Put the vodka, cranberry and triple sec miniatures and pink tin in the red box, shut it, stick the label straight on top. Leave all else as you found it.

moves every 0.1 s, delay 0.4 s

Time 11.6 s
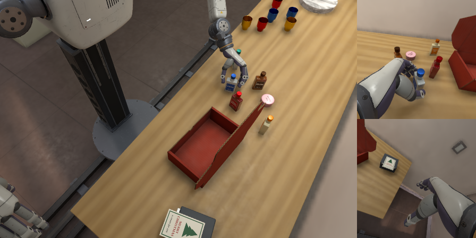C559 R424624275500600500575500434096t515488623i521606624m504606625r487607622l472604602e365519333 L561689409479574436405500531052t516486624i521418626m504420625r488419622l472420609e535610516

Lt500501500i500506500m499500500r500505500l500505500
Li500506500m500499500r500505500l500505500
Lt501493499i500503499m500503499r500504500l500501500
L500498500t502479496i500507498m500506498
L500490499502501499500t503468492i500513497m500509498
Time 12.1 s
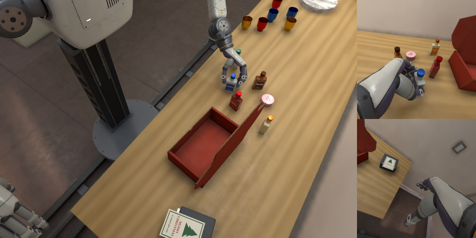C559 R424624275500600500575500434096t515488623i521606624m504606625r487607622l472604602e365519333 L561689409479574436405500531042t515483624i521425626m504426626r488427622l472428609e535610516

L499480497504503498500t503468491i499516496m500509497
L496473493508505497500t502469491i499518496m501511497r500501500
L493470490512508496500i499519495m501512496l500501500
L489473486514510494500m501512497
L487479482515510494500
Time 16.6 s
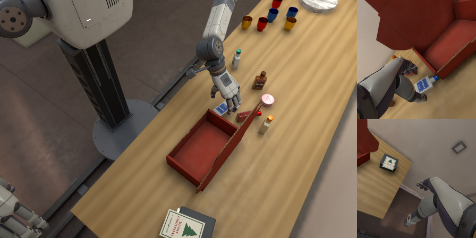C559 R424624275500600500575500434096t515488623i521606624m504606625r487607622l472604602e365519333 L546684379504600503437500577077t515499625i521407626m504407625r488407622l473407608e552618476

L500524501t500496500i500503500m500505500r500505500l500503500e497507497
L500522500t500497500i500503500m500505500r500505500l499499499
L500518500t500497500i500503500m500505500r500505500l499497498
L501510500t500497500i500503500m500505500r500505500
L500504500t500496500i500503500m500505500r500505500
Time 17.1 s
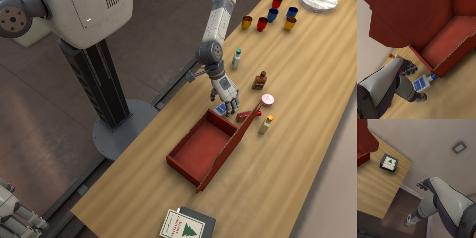C559 R424624275500600500575500434096t515488623i521606624m504606625r487607622l472604602e365519333 L546690379504600503437500578072t515497625i521409626m504411626r488411621l473415610e551620475

Li500503500m500505500r500505500l499493498
Lt500496500i500503500m500505500r500505500l499492498
Lt500496500i500503500m500506500r500505500
Lt500496500i500504500m500506500r500505500
Lt500496500i500504500m500506500r500505500
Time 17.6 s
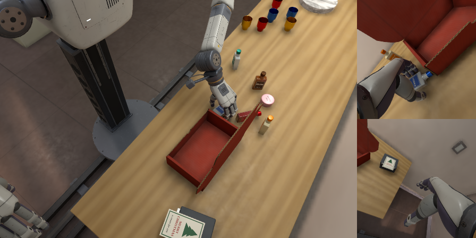C559 R424624275500600500575500434096t515488623i521606624m504606625r487607622l472604602e365519333 L546698379504600503437500578061t515493625i521414626m504419626r488419621l473418611e549623474

Lt500495500i500504500m500506500r500505500
Li500505500m500506500r500505500
Lt500500499i500505500m500501500r500505500
Li500506500m500500499r500505500
Li500506500r499500500
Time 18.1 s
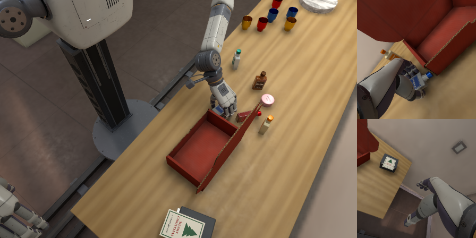C559 R424624275500600500575500434096t515488623i521606624m504606625r487607622l472604602e365519333 L546698379504600503437500578049t515487625i521419626m504427626r488426622l472410609e549623474

Li500507499r500499500
L501498501500501500500i500507500
L502490503500502500500i500501500r500501500
L503479504500504500500t501486499i500505499m500503499r500502499
L504468505500510500500t502474496i499511497m500506498r500503499l500501500
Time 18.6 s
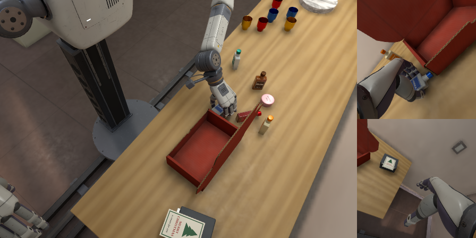C559 R424624275500600500575500434096t515488623i521606624m504606625r487607622l472604602e365519333 L546698379504600503437500578044t515487624i521427626m504430625r487432622l472410609e549623474

L505461504500516500500t502467492i499517494m500509497r500504499
L503459498500518500500l500501500e511468510
L500462489500519500500t502469492i500520494m501511497l500502501
L494474476500519500500l500503501
L488488465500519500500r500502500l500502500
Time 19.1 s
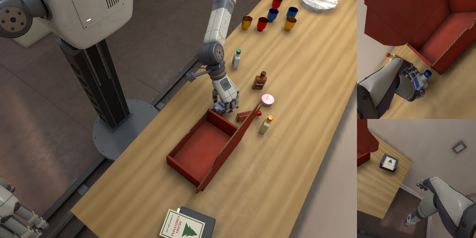C559 R424624275500600500575500434096t515488623i521606624m504606625r487607622l472604602e365519333 L547690381504600503444500583039t516484624i521430626m504430625r487433621l472410609e551618478

L484497460500519501500
L483500460500519500500
L481500460500519500500r501503499l500501500
L481500463500518500500e502495461
L484501469500513500500
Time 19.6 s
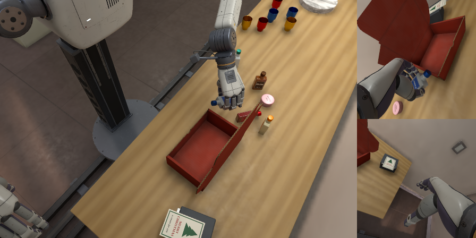C559 R424624275500600500575500434096t515488623i521606624m504606625r487607622l472604602e365519333 L545674372506600501476500597038t515483624i522430625m504430625r487434621l472414610e556607474

L488503477500507500500
L493502488499503500500
hold
hold
hold
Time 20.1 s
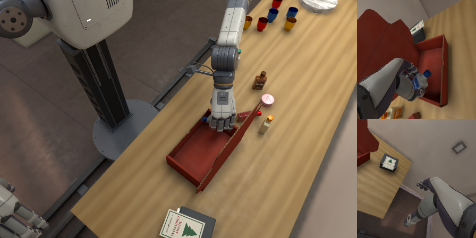C559 R424624275500600500575500434096t515488623i521606624m504606625r487607622l472604602e365519333 L536674352505600500508499600038t516484624i522430625m505430625r488435621l472415609e557606454

L500500500500500497500
L499501499500501493500
L498501499499502488500
L497502499499503485500
L497508499499503486500
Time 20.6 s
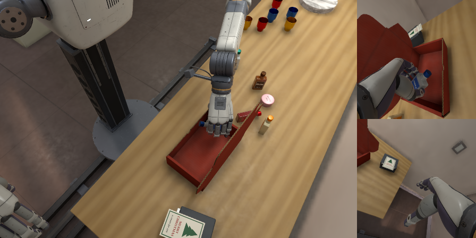C559 R424624275500600500575500434096t515488623i521606624m504606625r487607622l472604602e365519333 L534674349505600499511500599038t516484624i522430625m505431625r488435621l472415609e556607451

L498517498498502488500
L499529499499501492500
L500537500l500501500
L500535500t503468492e492516497
L500529501e494512498
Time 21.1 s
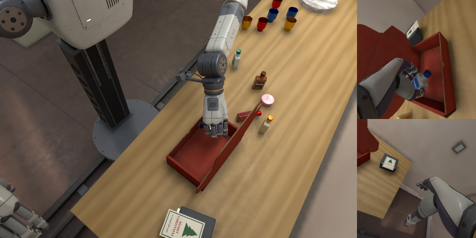C559 R424624275500600500575500434096t515488623i521606624m504606625r487607622l472604602e365519333 L534676348526597497514499599038t516484624i522430625m505431625r488435621l472415609e555610449

L499521500
L499514500
L500507500
hold
Lt501467491i498519495r500501500l500501500
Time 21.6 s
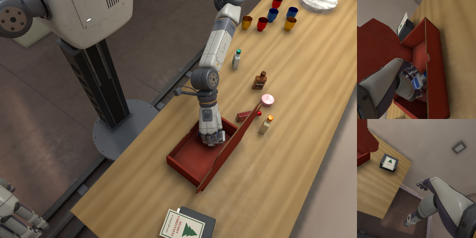C559 R424624275500600500575500434096t515488623i521606624m504606625r487607622l472604602e365519333 L534693348532595496515499599038t516484624i522430625m505431625r488435621l472416609e551619447

hold
Lt500475494i499514496m500508497
Lt500492499i500505499m500503499r500501500l500499500
L501502500t500501500i501499500m500499500r500499500l500498500
Lt500503500i501497500m500497500r500496500l500496500
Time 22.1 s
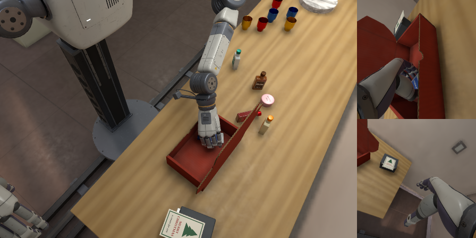C559 R424624275500600500575500434096t515488623i521606624m504606625r487607622l472604602e365519333 L534696348533594495515500599038t517484624i522430626m505431625r488435621l472416609e550621447

L500501500t500504500i501495500m500495500r500494500
L500500500t499509500i500486500m500486500r500480501l501493498
L500497500t499506500i499489500m500488500r500484501l501497499
L500488500500499501500t499501500m500493500l500499500
L501478501500498503500i499499500l500504501
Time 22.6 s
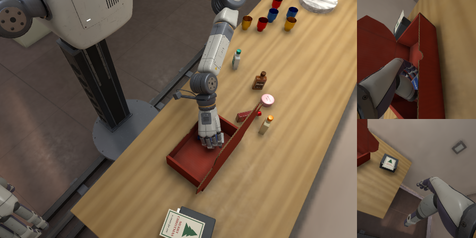C559 R424624275500600500575500434096t515488623i521606624m504606625r487607622l472604602e365519333 L534697348533594495515500599043t517487624i522428626m504429625r488433620l472413609e550621447

L502469502500494507500t499497500l499503501
L503464504500490511500
L505463507500488513500l500501500e509481511
L506466510500487514500e509481515
L509470514499486515500
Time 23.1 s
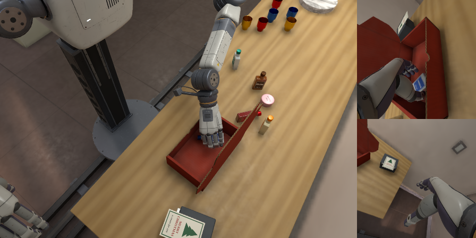C559 R424624275500600500575500434096t515488623i521606624m504606625r487607622l472604602e365519333 L534690348529596496513500599059t516491625i521416626m504417625r488416621l473412609e551619447

L512474519499487515500l500501500
L516481523498487514500
L520487526497487514500
L523494526497487514500
L526499525496487514500
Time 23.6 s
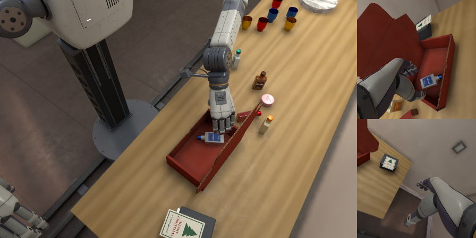C559 R424624275500600500575500434096t515488623i521606624m504606625r487607622l472604602e365519333 L537673354505600500489501599058t515490625i521416626m504417625r488416621l473414609e556610455

L529503523495487513500
L530506520495487513500e496496526
L532507517494487513500e496496521
L533507515493487513500
L534507512492487512500
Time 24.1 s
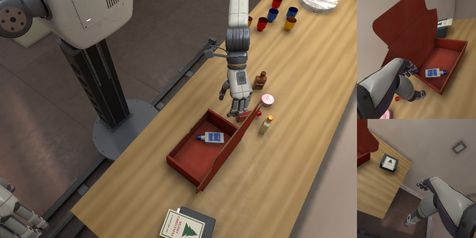C559 R424624275500600500575500434096t515488623i521606624m504606625r487607622l472604602e365519333 L548668367479598492465500594058t515490625i521416626m504417625r488416621l472414609e556607474

L535507509492487511500
L534507506492487511500
L535507503491486511500
L534506499490486510500
L534505496490487510500
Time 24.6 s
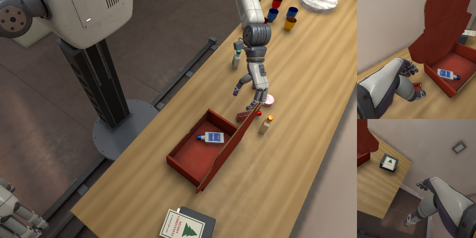C559 R424624275500600500575500434096t515488623i521606624m504606625r487607622l472604602e365519333 L565671374461588473444500583058t515490625i521416626m504417625r488416621l472414609e554606485

L535505492489487509500
L533507488490488508500
L525510485493491506500
L516512485496495503500
L507508491498498501500
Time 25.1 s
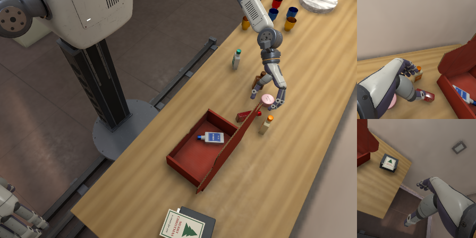C559 R424624275500600500575500434096t515488623i521606624m504606625r487607622l472604602e365519333 L583673373454573449425500567058t515490625i521416626m504417625r488416621l472414609e551614484

L502503497
hold
hold
L497507496t500495500i500503500m500505500r500505500l500504500
L494514492
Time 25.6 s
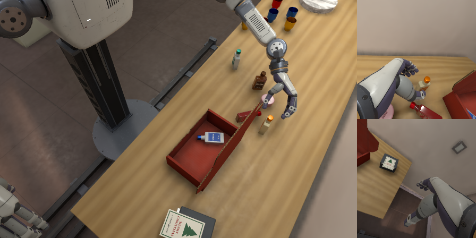C559 R424624274500600500575500434096t515488623i521606624m504606625r487607622l472604602e365519333 L593677366455564437418500558058t515490625i521416626m504417625r488416621l472414609e549624474

L492519490501499499500m500505500r500505500l500504500
L492520490t500496500i500505500m500505500r500505500l500503500e497508490
L493519491t500496500m500505500r500505500l500504500e496509489
L495515493t500496500i500506500m500505500r500505500e496509490
L497509495t500496500i500507500m500505500r500505500l500504500e497505493
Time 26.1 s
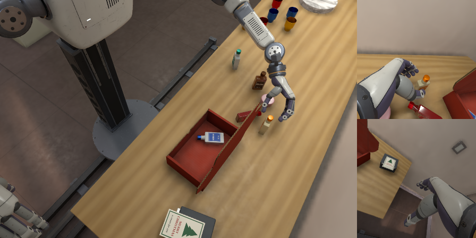C559 R424624275500600500575500434096t515488623i521606624m504606625r487607622l472604602e365519333 L591681364456564437418500558051t515486625i521419626m504421625r488421621l472418610e548626472

Lt499496500i500507500m500505500r500505500l500504500e499502498
Lt499496500i500508500m500505500r500505500l500504500
Lt500495500i500508500m500505500r500505500l500504500
Lt500495500i500508500m500505500r500505500l500504500
Lt500495500i500508499m500505500r500505500l500504500
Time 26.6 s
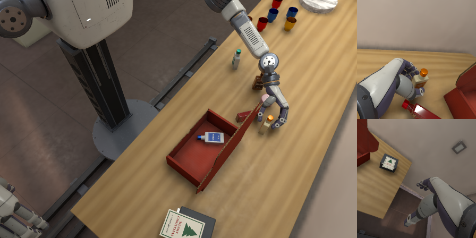C559 R424624275500600500575500434096t515488623i521606624m504606625r487607622l472604602e365519333 L589689360457565437418500557037t516480625i521427626m504429625r488428621l472424610e546630468

Lt500495500i500508499m500505500r500505500l500505500
Lt500495500m500505500r500505500l500505500
Lt500499500i500501500m500506500r500505500l500506500
Lm500506499r500505500l500506500
Lt501490498i500506498m500502499r500507500l500510500
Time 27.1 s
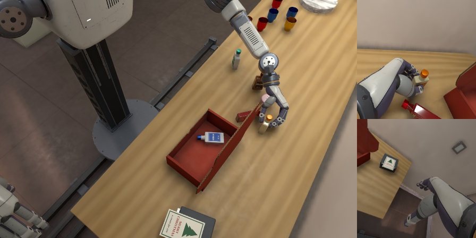C559 R424624275500600500575500434096t515488623i521606624m504606625r487607622l472604602e365519333 L589689360457565437418500557021t515474625i521439626m504437626r488436621l472430610e546630468

L500498500t502477493i500512496m500503498
L499489501501502499500t503466488i499517494m500505497r500504499
L498479502502503498500t502466486i499518492m500507496r501506498
L494471505505507496500t502467487i498520492m500508496r501507497l501501500
L489469507509511493500i499521491e517464513
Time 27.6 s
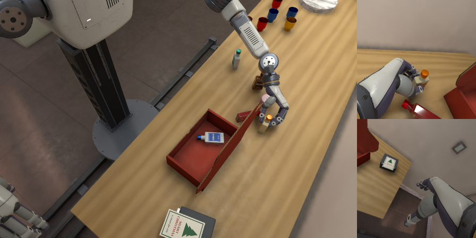C559 R424624275500600500575500434096t515488623i521606624m504606625r487607622l472604602e365519333 L588689360457565437418500557018t516474625i521441626m504441626r487443622l472441610e546630468

L486472509510513491500t501468487e515464512
L484477510510513491500r501505498
L482483511510513490500
L480484511510513490500
L477486510509514489500
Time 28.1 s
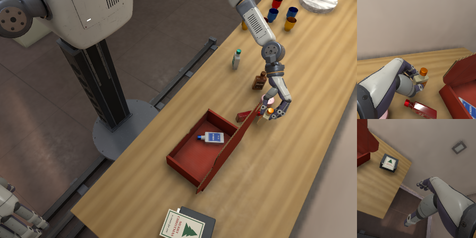C559 R424624275500600500575500434096t515488623i521606624m504606625r487607622l472604602e365519333 L585677363456574450426501567016t517471625i522440626m504441625r487444622l473445610e552619473

L476488509508514489500
L475491508508513489500
L473492506507513488500
L472494505506514487500
L471495502506514487500
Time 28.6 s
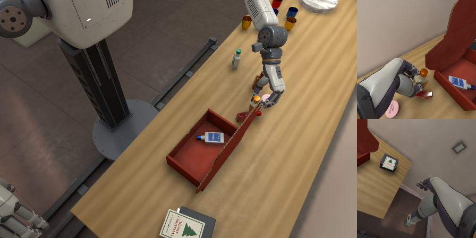C559 R424624275500600500575500434096t515488623i521606624m504606625r487607622l472604602e365519333 L575669370463589474445501583016t517472625i524441626m504441625r488444622l473445610e556606479

L470496499506513487500
L470498496505513487500t499468487i495521491r501505498
L471500492504514487500e504496488
L472501489503514487500e504499484
L474501486502513487500
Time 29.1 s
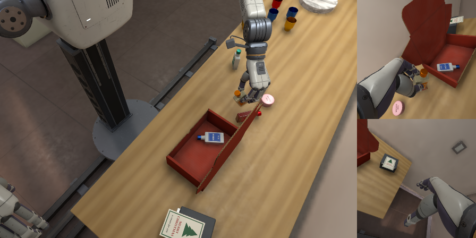C559 R424624275500600500575500434096t515488623i521606624m504606625r487607622l472604602e365519333 L561665374482598493467501594016t517472625i525441626m504441625r488445622l473445610e556601481

L475502484502513486500i501521492m501509496
L477503482501513486500
L479503480500513486500
L481504478500514486500
L483504477499514486500
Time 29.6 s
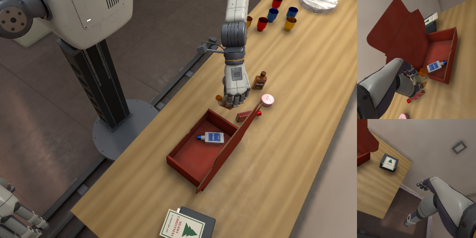C559 R424624275500600500575500434096t515488623i521606624m504606625r487607622l472604602e365519333 L547666369506600500491501600016t516471625i519440626m504441625r488445622l473445610e558601474

L485504477498513486500
L486504476497513486500e498504475
L488504475496513486500t498468487
L490504475496513487500
L490505473496513487500
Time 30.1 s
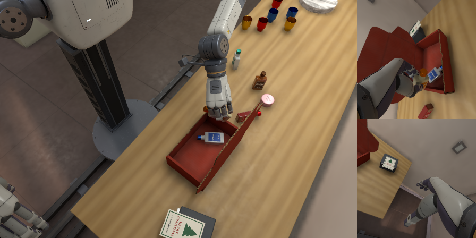C559 R424624275500600500575500434096t515488623i521606624m504606625r487607622l472604602e365519333 L537668357532595494517501599016t516471625i521440626m504440626r488445622l473445610e558604460

L491505471495513488500
L493505471496510491500
L495505475498505495500
L497504485499502498500
hold
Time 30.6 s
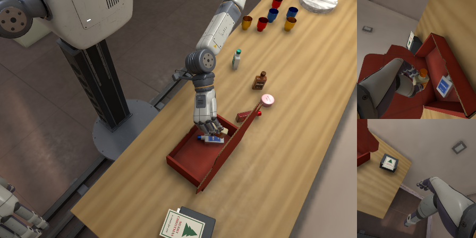C559 R424624275500600500575500434096t515488623i521606624m504606625r487607622l472604602e365519333 L531670343551583477540500591016t516471625i521440626m504440626r488444622l473445610e556608447

hold
hold
hold
L500500499499500497500
L500502499497500494500
